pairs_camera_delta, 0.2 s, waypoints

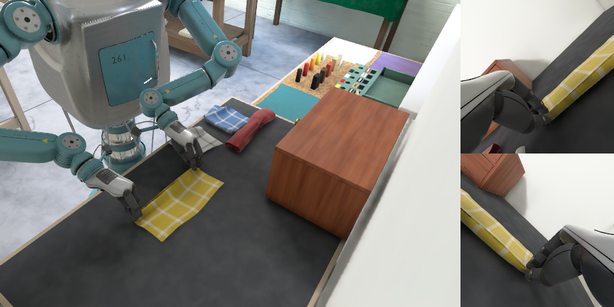R -234 149 803, 34 84 42, 78 1 -63, 0, tips 14 35 125, 20 48 125, 5 49 125. L -105 35 942, 31 86 40, -72 -6 69, 0, tips 15 -37 125, 22 -50 125, 4 -49 125. Base. Camera 687, 6 -74 -67

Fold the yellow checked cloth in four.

R: position x=-7 y=-1 z=+6 rotation rx=+0.0 ry=+0.0 rz=+0.0 thumb thumb_x=+3 thumb_y=+17 thumb_z=-6 index index_x=-1 index_y=-9 index_z=-4 middle middle_x=+0 middle_y=-4 middle_z=-2 | L: position x=-7 y=-1 z=+6 rotation rx=+0.0 ry=+0.1 rz=-0.2 thumb thumb_x=+2 thumb_y=-15 thumb_z=-5 index index_x=-2 index_y=+10 index_z=-4 middle middle_x=+0 middle_y=+4 middle_z=-2 | base forward=+0 left=+0 turn_left=+0.0
